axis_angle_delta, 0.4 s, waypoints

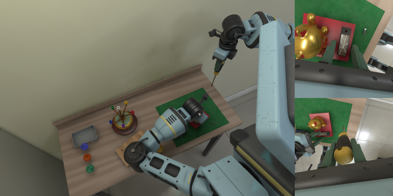R 522 -48 1087, -2 0 -100, 42 -91 -1, 33. L 417 77 855, 11 -39 -92, -97 -24 -1, 37. Base. Camera 86 445 1769, 51 -15 -84, -38 -92 -7

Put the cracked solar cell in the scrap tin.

right position: 0.0 0.0 0.0; rotation: -0.38 0.02 -0.93 0.5; gripper: 1.5
left position: 0.1 -1.1 -2.4; rotation: -0.03 -0.10 0.99 1.4; gripper: 3.7
base: 0.0 0.0 0.0
